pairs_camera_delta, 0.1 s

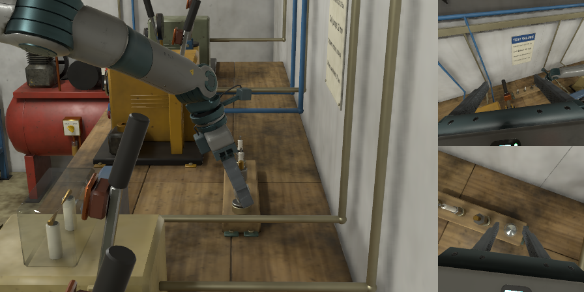R 49 98 1297, 37 84 39, 18 35 -92, 66. L -198 -500 1488, 83 55 -9, -27 26 -93, 128. Camera 612, -1 -94 -35

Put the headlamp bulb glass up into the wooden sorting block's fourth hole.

R: position x=-8 y=-37 z=-15 rotation rx=+0.0 ry=+0.0 rz=+0.1 | L: position x=+0 y=+0 z=+0 rotation rx=+0.1 ry=+0.0 rz=+0.0
